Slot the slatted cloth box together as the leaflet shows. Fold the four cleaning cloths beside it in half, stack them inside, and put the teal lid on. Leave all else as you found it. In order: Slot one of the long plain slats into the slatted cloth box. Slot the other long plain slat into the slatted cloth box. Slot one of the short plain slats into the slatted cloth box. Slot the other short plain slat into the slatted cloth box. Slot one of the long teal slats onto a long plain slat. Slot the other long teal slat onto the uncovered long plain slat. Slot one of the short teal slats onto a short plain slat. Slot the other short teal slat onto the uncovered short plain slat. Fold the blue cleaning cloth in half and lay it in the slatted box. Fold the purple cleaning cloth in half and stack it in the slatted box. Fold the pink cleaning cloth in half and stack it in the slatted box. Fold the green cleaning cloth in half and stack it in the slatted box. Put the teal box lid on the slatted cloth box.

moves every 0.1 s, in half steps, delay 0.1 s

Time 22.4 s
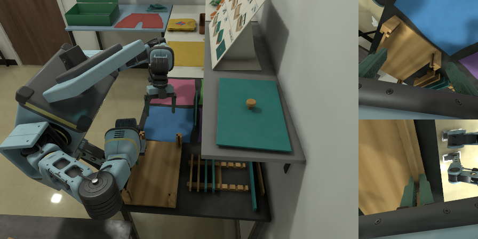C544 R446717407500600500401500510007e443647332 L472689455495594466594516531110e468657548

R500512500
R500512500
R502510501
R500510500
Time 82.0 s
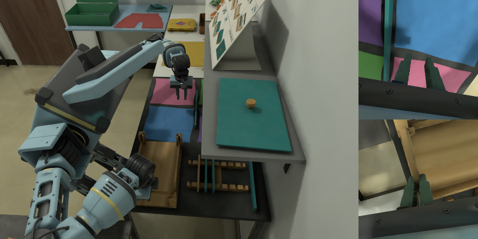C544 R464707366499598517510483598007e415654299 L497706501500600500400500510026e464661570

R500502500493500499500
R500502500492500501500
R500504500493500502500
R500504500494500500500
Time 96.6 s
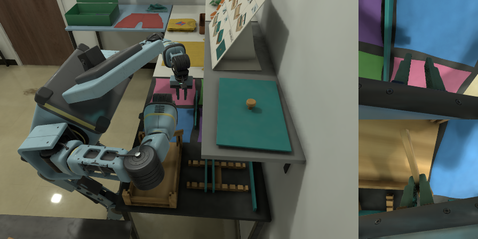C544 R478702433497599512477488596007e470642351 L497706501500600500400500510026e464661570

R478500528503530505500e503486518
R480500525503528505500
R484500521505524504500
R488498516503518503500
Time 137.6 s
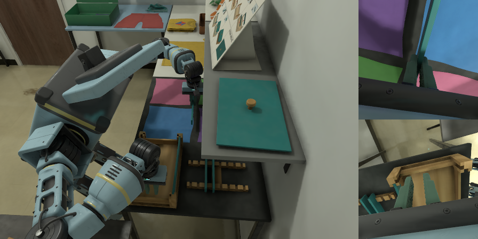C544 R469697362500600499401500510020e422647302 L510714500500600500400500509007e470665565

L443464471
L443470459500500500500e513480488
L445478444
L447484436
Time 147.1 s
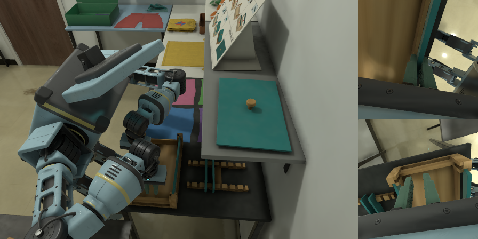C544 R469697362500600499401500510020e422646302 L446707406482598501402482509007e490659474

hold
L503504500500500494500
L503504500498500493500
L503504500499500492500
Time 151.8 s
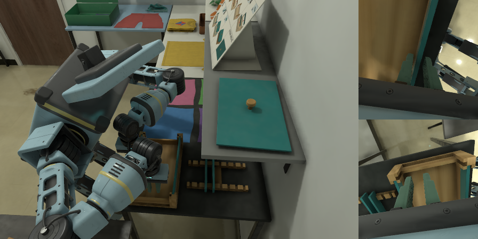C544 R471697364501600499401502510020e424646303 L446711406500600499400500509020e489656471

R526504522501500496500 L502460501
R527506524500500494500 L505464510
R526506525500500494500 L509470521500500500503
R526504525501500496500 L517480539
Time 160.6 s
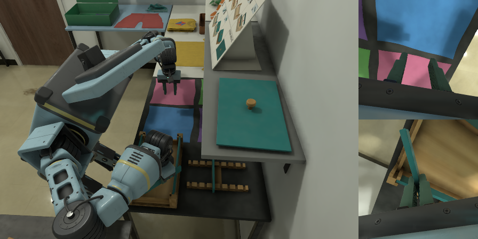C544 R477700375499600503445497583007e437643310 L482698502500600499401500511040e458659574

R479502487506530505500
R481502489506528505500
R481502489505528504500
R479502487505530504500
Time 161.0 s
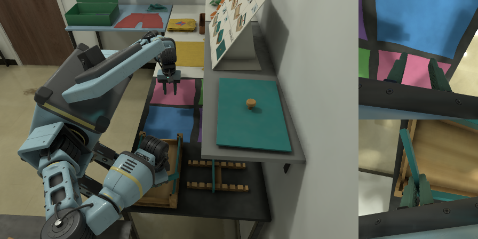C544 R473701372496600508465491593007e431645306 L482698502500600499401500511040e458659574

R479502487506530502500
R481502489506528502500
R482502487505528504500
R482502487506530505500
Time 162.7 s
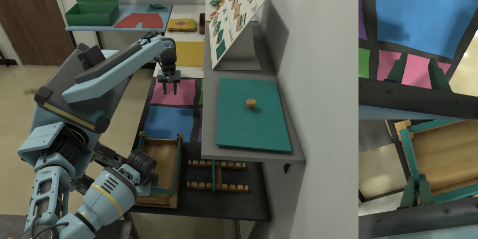C544 R464703366496598518510483598007e415651300 L482698502500600499401500511040e458659574

R503506500
hold
R500504500
R500504500
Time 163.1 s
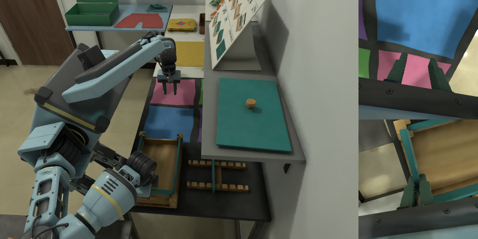C544 R464704366497598518511482598007e415651299 L482698502500600499401500511040e458659574

R500504500
R500504500
hold
R500502500
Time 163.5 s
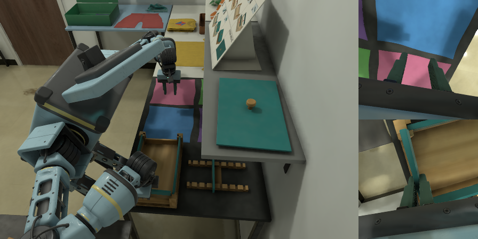C544 R464705366497598518511482598007e415652299 L482698502500600499401500511040e458659574

R500504500
hold
R501502498
hold
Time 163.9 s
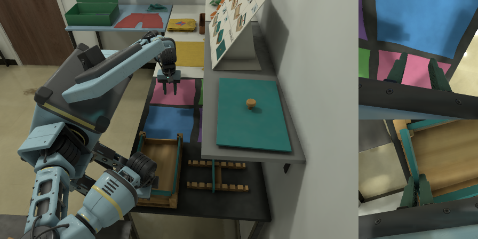C544 R464705366497598518511482598007e415652299 L482698502500600499401500511040e458659574

hold
R498500499500502500500
hold
R500500497
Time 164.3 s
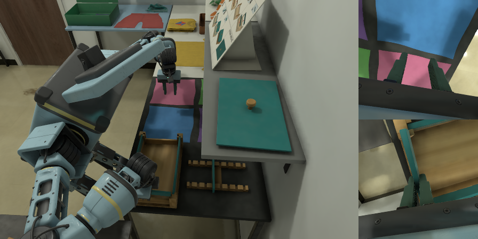C544 R464705366497598519512482598007e415652299 L482698502500600499401500511040e458659574

hold
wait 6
R501500498
Re503494503
R503500500
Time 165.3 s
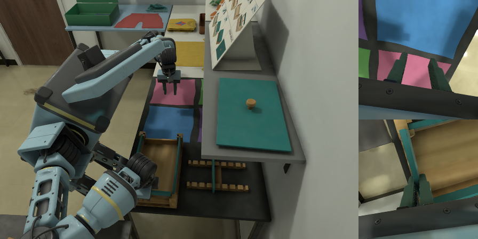C544 R464705366497598519511482598007e415652299 L482698502500600499401500511040e458659574

hold
R501502498
hold
R501500498
R501500498
hold
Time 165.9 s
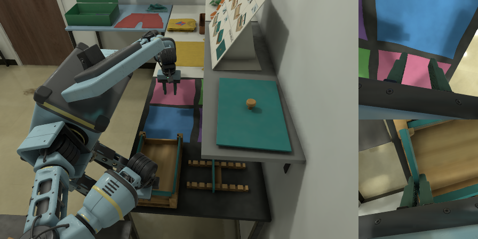C544 R465705366497598519511482598007e415651299 L482698502500600499401500511040e458659574

R500500500
hold
hold
hold
hold
hold
hold
R501500498
hold
hold
hold
hold
R503500500
hold
R500500500500500500500
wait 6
R500502500
R500502500498502499500
R500502500500502497500
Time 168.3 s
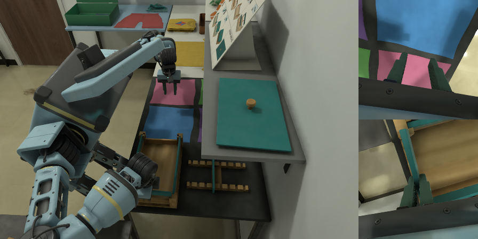C544 R465706366497598519511482598007e415651299 L482698502500600499401500511040e458659574

R500502500500500497500
R500502500500500497500
R500502500500500497500
R500502500498500496500
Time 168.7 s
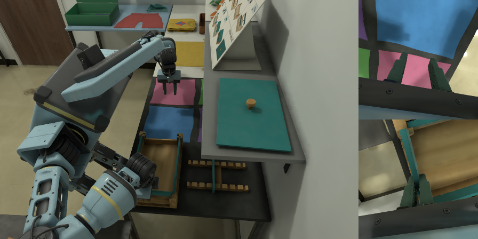C544 R465706366499598518511482598007e414652299 L482698502500600499401500511040e458659574

R500502500
R500502500500500497500
hold
R500502500
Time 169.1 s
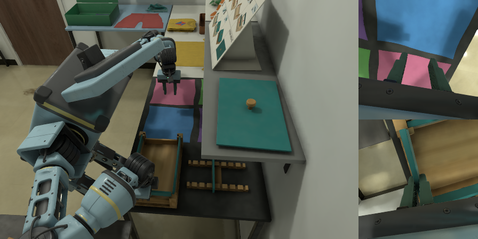C544 R465706366501598518511482598007e414652299 L482698502500600499401500511040e458659574

hold
hold
R500500497
R500500497501498498500
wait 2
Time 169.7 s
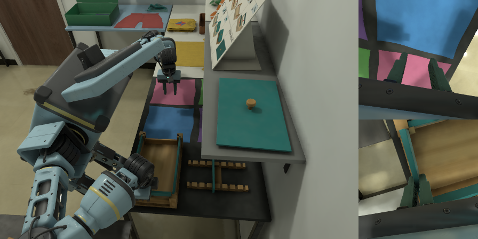C544 R465707366502598518510482598007e413652299 L482698502500600499401500511040e458659574

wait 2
R498500499497500500500
R498502499494500500500
R500502500494500500500
R501504498494500500500
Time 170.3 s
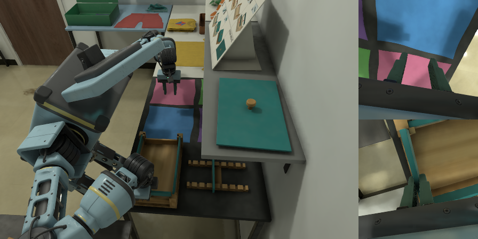C544 R465707366502599517510483598007e414652299 L482698502500600499401500511040e458659574

R500504500494500500500
R498502499494500500500
R498502499494500500500
R500504500492500501500
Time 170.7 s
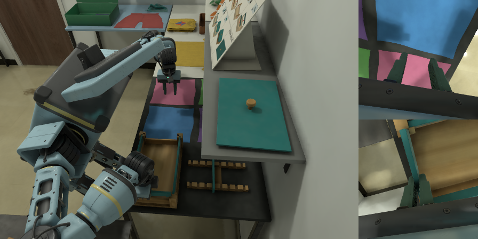C544 R465707366502599513510487599007e416652299 L482698502500600499401500511040e458659574

R500504500492500501500
R500504500493500502500
R500504500494500500500
R500506500493500499500
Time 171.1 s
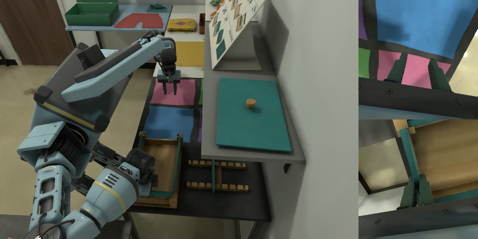C544 R465708366501600507510492599007e419651300 L482698502500600499401500511040e458659574

R500504500492500501500
R500504500493500502500
R500504500494500500500
hold
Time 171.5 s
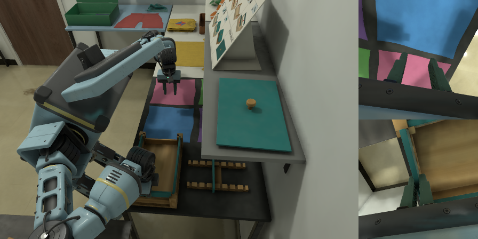C544 R465709366501600502510498599007e422650302 L482698502500600499401500511040e458659574

hold
hold
hold
R502504501
R502510501
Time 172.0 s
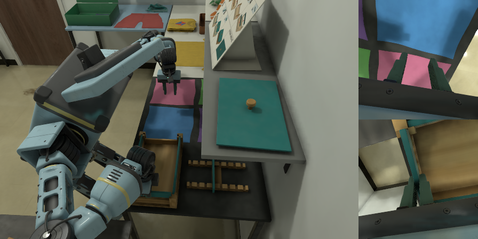C544 R464709366501600501510499599007e423650302 L482698502500600499401500511040e458659574

R500512500
R500510500
R500510500
R500510500
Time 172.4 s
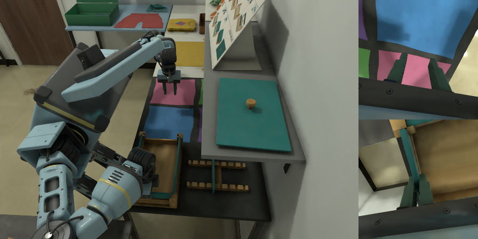C544 R465712366501600501510499599007e423651302 L482698502500600499401500511040e458659574

R500510500
R500508500
R500506500
R500506500
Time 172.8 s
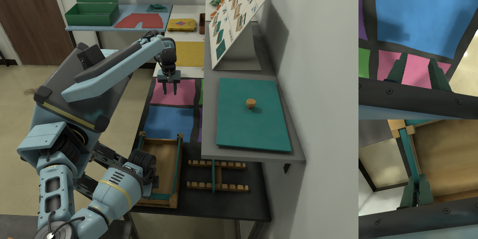C544 R465714366501600501510499599007e423652302 L482698502500600499401500511040e458659574

R500506500
R500504500
R500506500
R500508500
R500500500500500500500
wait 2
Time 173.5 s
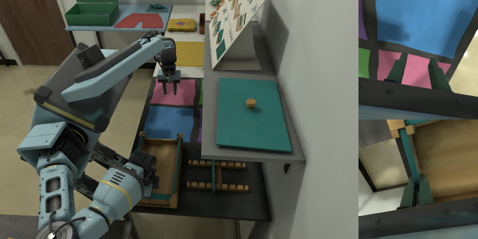C544 R465714366500600500510500599007e424652302 L482698502500600499401500511040e458659574

hold
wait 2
R500500500500500500513
hold
hold
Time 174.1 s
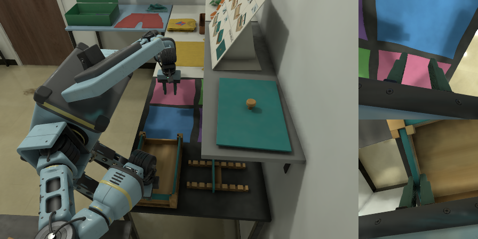C544 R465714366500600501510499599016e424652302 L482698502500600499401500511040e458659574

hold
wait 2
R500494500e498506499 Le503510500
R500486500
R500476500
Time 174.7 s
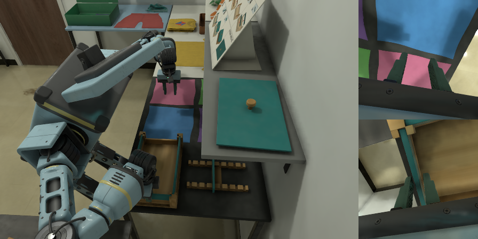C544 R465714366500600500510499599020e424652302 L482698502500600499401500511040e458659574

R500468500
R500466500500498500500
R502466501500496500500
R509476505498486499500
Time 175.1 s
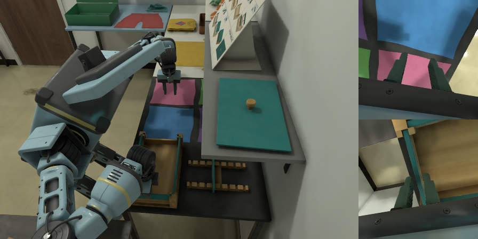C544 R465708366500600501509499600020e423651302 L482698502500600499401500510040e458660574

R516490509498476499500
R519496511498470499500
R519496511498470499500
R519496511498470499500
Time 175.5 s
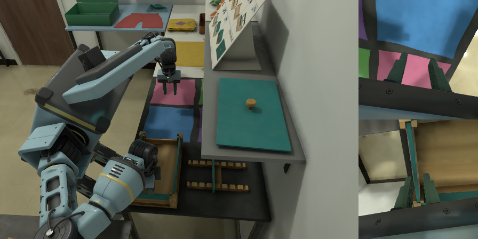C544 R468704368501600500494500600020e426649303 L482698502500600499401500511040e458660574

R519496511498470499500e521488513
R519496511498470499500
R519496511498472499500
R521496510500472497500
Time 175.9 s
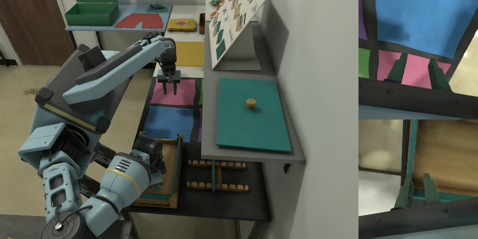C544 R472703370503600499471502596020e431647306 L482698502500600499401500511040e458660574

R521496510500470497500
R519496511498470499500
R519494511498472499500
R519494511498472499500
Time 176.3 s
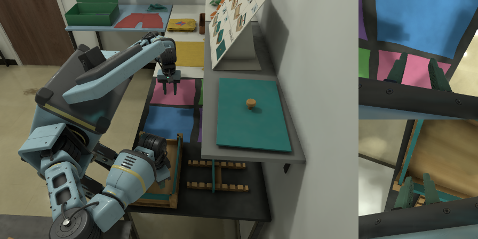C544 R476702373504600499450503587020e435647308 L482698502500600499401500511040e458660574

R519496511498470499500
R522500514498470499500
R525504520497470497500e524494515
R528506519498472496500e524494518
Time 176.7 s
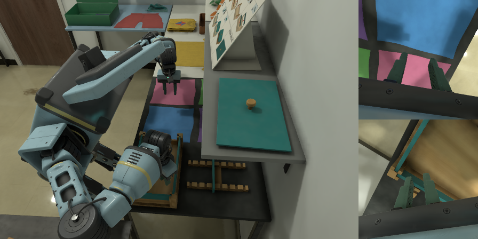C544 R481701376506600499432505573020e439647311 L482698502500600499401500511040e458660574

R530506521497472495500e525496520
R530508521495472496500
R528508522497472497500
R528506522498470496500
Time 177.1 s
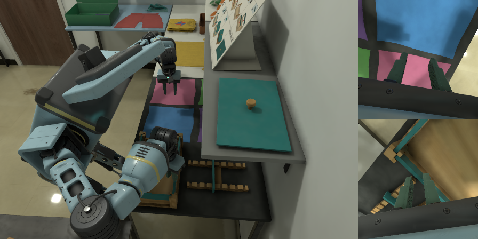C544 R487703380509600497418509556020e445646315 L482698502500600499401500511040e458660574

R528506522497470495500
R530506521495472496500
R530508521495472496500
R530508521497472495500
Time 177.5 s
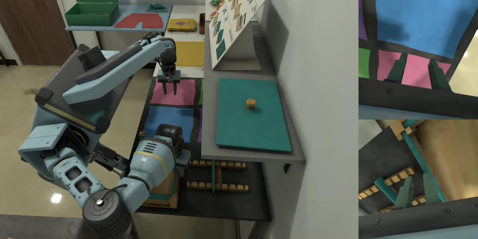C544 R494704385512599497408513536020e450647320 L482698502500600499401500511040e458660574

R531508522498472496500
R541516523499478502500e528502529
R554528523500486506500
R560532526501490508500
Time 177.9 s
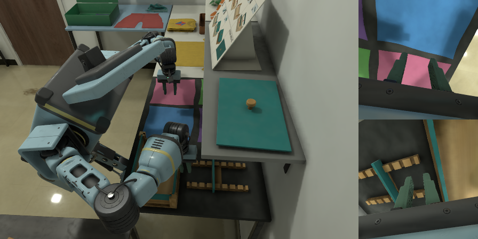C544 R501707390514599498402514517020e456648325 L482698502500600499401500511040e458660574

R561532524501492508500
R565524517501496508500
R566516510502498510500
R563510504502500510500
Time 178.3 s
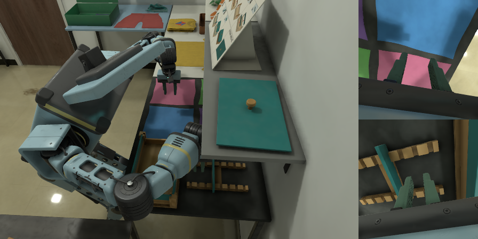C544 R515713394507600499401507511020e464652335 L482698502500600499401500511040e458660574

R554508502501500508500e523502544
R541504501e516502533
R528502501500500503500e510506522
R513502501
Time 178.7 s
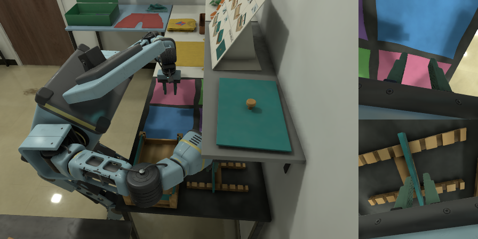C544 R527715395501600500401501510020e470654345 L482698502500600499401500511040e458660574

hold
hold
hold
R501510498
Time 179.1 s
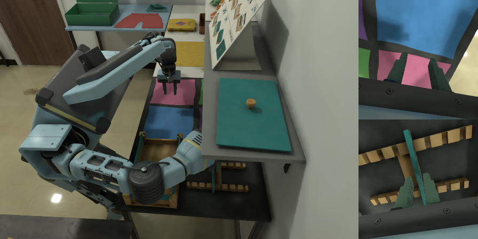C544 R529715395500600500401500510020e471655346 L482698502500600499401500511040e458660574

R501520498501500498500
R500524500
R500524500
R500526500
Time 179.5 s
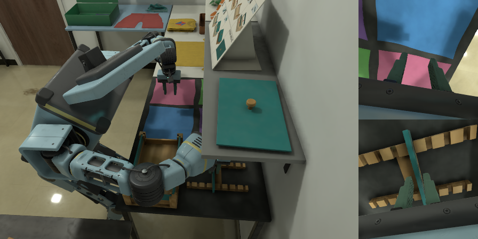C544 R529719395500600500401500511020e471657346 L482698502500600499401500511040e458660574

R500524500
R500514500
hold
hold
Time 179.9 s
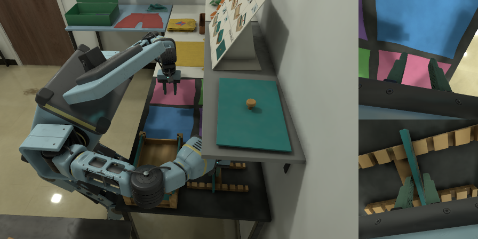C544 R529723394501600500401500510020e471659346 L482698502500600499401500511040e458660574

R500500500500500500480
hold
hold
hold
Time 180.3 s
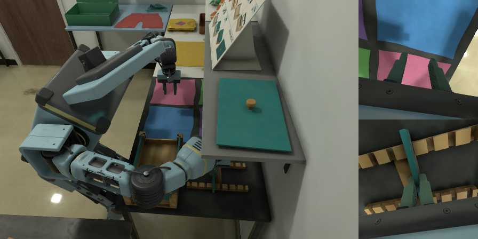C544 R529723394501600500401501510007e471659346 L482698502500600499401500511040e458660574

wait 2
R500496500
R500490500
R500482500
R500478500
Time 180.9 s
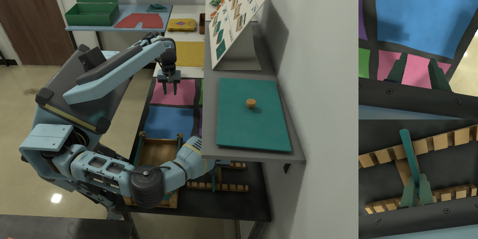C544 R529722394501600500401501510007e471659346 L482698502500600499401500511040e458660574

R500474500
R496472502e497482497
R479478506500500497500e494478489
R465486509
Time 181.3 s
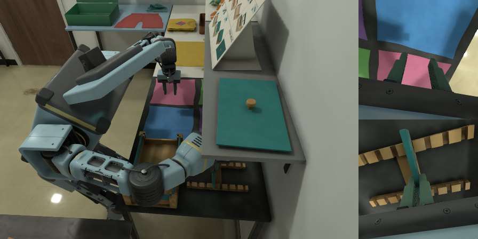C544 R528716395501600500401501511007e470656346 L482698502500600499401500511040e458660574

R457490513498500496500
R454492513498500496500
R457490513500500494500
R458490511
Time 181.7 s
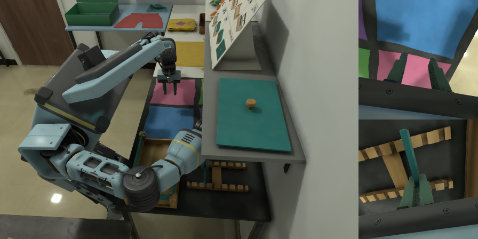C544 R519714398505600499401505510007e468653341 L482698502500600499401500511040e458660574

R458486514498500496500
R460484516498500493500e492480491
R460482518498500493500e491478492
R462480520500500494500e494484495
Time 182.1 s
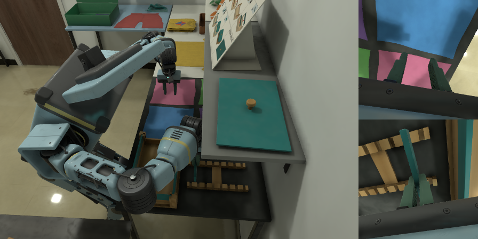C544 R510711401510600498401510511007e465650337 L482698502500600499401500511040e458660574

R466478521500502494500e496482499
R469474521500506494500
R470472522501510498500
R475470523503512500500
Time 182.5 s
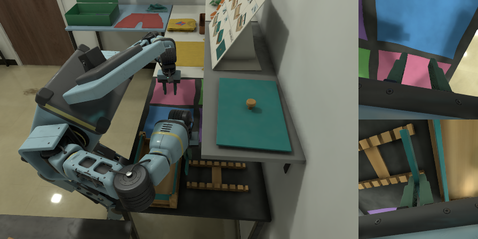C544 R502705406514599498402514514007e464646337 L482698502500600499401500511040e458660574

R476480524503520503500
R478490526502526504500
R478496526502528507500
R478496526502530507500
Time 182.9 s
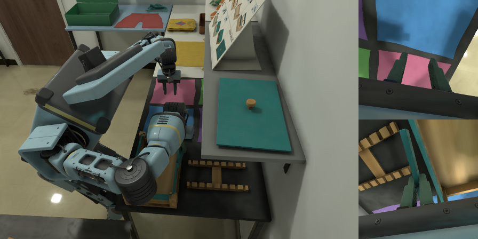C544 R497702411511599498405511530007e465643340 L482698502500600499401500511040e458660574

R479496524503530505500
R480496525503530505500
R479498527503530505500e507490519
R479498527503528505500e506486521
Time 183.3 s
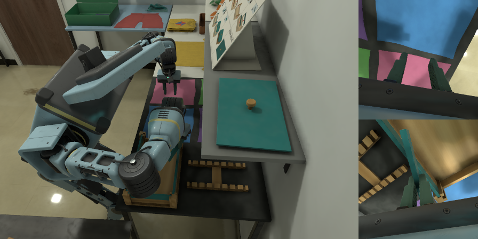C544 R492701417506600498414506551007e467642345 L482698502500600499401500511040e458660574

R478496526503528505500e505492518
R479496524503530505500
R479496524503530505500
R479496524503528505500
